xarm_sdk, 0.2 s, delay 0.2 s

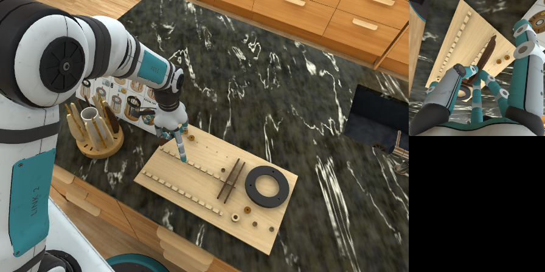R 536 153 216, 1 -2 -100, 100 -9 1, 5, tips 0 -10 147, 95 -31 142, 7 8 147, -7 8 147, -94 -31 143. Base. Camera 205 -214 954, 45 32 -83, 66 -75 7
arm.set_servo_cartesian([536.0, 152.8, 216.2, 179.4, 1.2, 84.5])
arm.set_gripper_position(25)
arm.move_thumb(0.0, -9.7, 146.7)
arm.move_index(95.0, -30.6, 142.2)
arm.move_middle(6.5, 8.4, 147.2)
arm.move_ring(-6.6, 8.4, 146.8)
arm.move_little(-94.4, -30.6, 142.9)
base.move(0.0, 0.0, 0.0)

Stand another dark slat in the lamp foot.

arm.set_servo_cartesian([524.3, 194.7, 222.9, 178.8, 15.6, 54.5])
arm.set_gripper_position(0)
arm.move_thumb(0.0, -3.9, 143.4)
arm.move_index(93.4, -30.2, 143.4)
arm.move_middle(2.6, 3.5, 143.3)
arm.move_ring(-2.8, 4.0, 143.9)
arm.move_little(-94.9, -30.3, 142.3)
base.move(0.0, -0.1, 0.0)
